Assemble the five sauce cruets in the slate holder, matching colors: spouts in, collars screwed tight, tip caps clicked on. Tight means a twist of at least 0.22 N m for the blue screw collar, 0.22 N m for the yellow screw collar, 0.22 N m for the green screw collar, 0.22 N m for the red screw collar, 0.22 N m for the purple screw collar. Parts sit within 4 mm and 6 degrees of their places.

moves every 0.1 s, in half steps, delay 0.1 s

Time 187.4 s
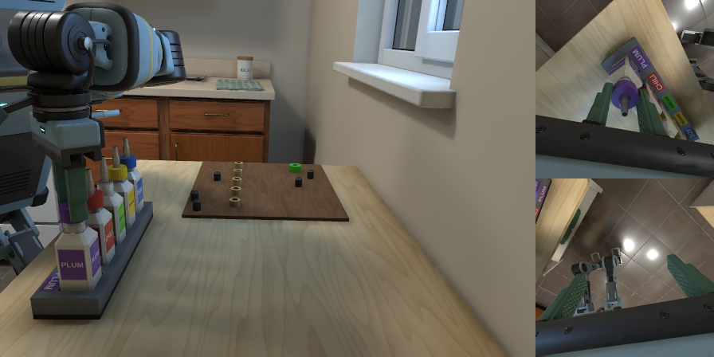C519 R368530363500600500440500420110e305509330 L439559379500600500439500579033e450513454

L501506502500618500500
L503506500500618500500e503510500
L502506499500618500500
L500506500500618500500
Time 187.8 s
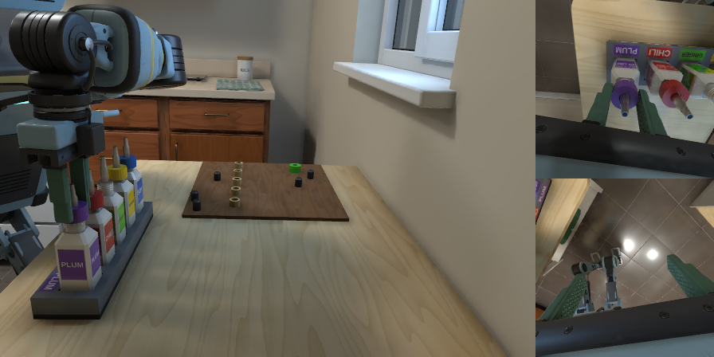C519 R368530363500600500440500420110e305508330 L439559379499600500522500598033e451514454

L500506500500620500500e500510497
L503506500500620500500
L503506500500620500500e501506502
L502506499500618500500
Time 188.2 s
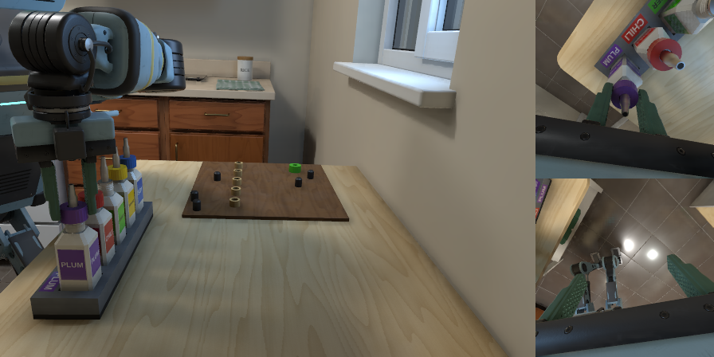C519 R368530363500600500440500420110e305509330 L439559379499600501590500545033e451516454

L502506499500618500500
L502506499500618500500e503508500
L500506500500620500500
L502506499500620500500
